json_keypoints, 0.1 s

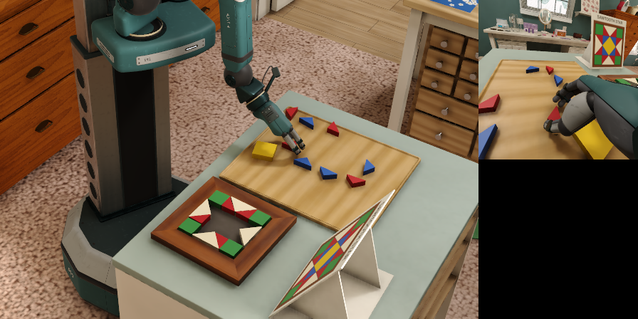R 487 239 36, 10 51 -85, 99 -15 2, 41, tips 15 19 124, 24 75 125, 6 75 125. Base. Camera 1789 -756 1352, -64 41 -65, 51 86 4
{"arm": {"points": [475.0, 177.3, 138.1, 456.9, 243.6, 35.1, 516.7, 234.2, 36.4], "thumb": [15.1, 19.0, 124.2], "index": [23.7, 74.6, 125.3], "middle": [6.2, 74.7, 125.0]}, "base": [0.0, 0.0, 0.000]}

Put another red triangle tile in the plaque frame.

{"arm": {"points": [474.1, 177.2, 128.0, 459.1, 242.9, 25.1, 512.7, 234.5, 26.2], "thumb": [15.1, 23.0, 124.2], "index": [23.7, 72.6, 125.3], "middle": [6.2, 73.7, 125.0]}}
